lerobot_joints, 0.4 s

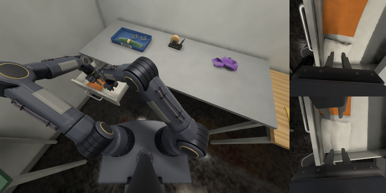R joints -56 72 -13 68 -4 46 -12, 439 243 845, 15 12 -98, 90 -42 9, 24. L joints 43 41 32 89 -36 57 -113, 487 346 845, 0 -19 -98, 90 -42 8, 24. Torso joints 494. Base. Head 0 63. Camera 36 3 1487, 45 0 -89, 0 -100 0
{"right_j1.pos": -56.2, "right_j2.pos": 71.7, "right_j3.pos": -12.6, "right_j4.pos": 67.8, "right_j5.pos": -4.4, "right_j6.pos": 45.8, "right_j7.pos": -12.1, "right_grip.pos": 22, "left_j1.pos": 42.8, "left_j2.pos": 41.4, "left_j3.pos": 32.2, "left_j4.pos": 89.0, "left_j5.pos": -35.8, "left_j6.pos": 56.7, "left_j7.pos": -112.9, "left_grip.pos": 22, "t1.pos": 494.1, "forward.pos": 0.0, "left.pos": 0.0, "turn_left.pos": 0.0, "pan.pos": -0.1, "tilt.pos": 63.0}

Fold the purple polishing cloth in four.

{"right_j1.pos": -54.7, "right_j2.pos": 66.9, "right_j3.pos": -12.0, "right_j4.pos": 67.4, "right_j5.pos": -4.5, "right_j6.pos": 51.8, "right_j7.pos": -14.3, "right_grip.pos": 30, "left_j1.pos": 41.6, "left_j2.pos": 40.0, "left_j3.pos": 32.7, "left_j4.pos": 87.9, "left_j5.pos": -34.9, "left_j6.pos": 59.2, "left_j7.pos": -112.5, "left_grip.pos": 31, "t1.pos": 494.1, "forward.pos": 0.0, "left.pos": 0.2, "turn_left.pos": 0.0, "pan.pos": -0.1, "tilt.pos": 63.0}
